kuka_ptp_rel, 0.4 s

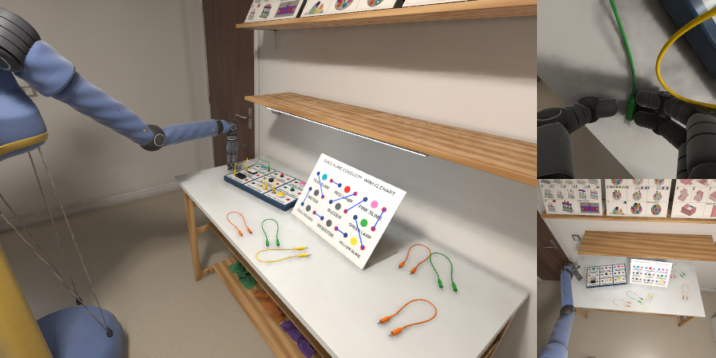R joints 42 10 11 46 35 -89 116, 944 -531 3, 0 0 -100, -97 -24 0, 21, tips 0 -22 159, 15 21 160, -15 21 160. Torso joints 891. Base. Camera -559 -1192 691, 87 25 -42, 28 -96 1

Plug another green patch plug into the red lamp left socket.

PTP_REL {A1 0.06, A2 -0.05, A3 0.14, A4 -0.27, A5 -0.07, A6 0.26, A7 0.00}
GRIP(12.2)
SET_thumb({thumb_x 0.0, thumb_y 5.2, thumb_z -0.2})
SET_index({index_x 0.0, index_y -5.5, index_z 0.0})
SET_middle({middle_x 0.0, middle_y -5.3, middle_z -0.3})
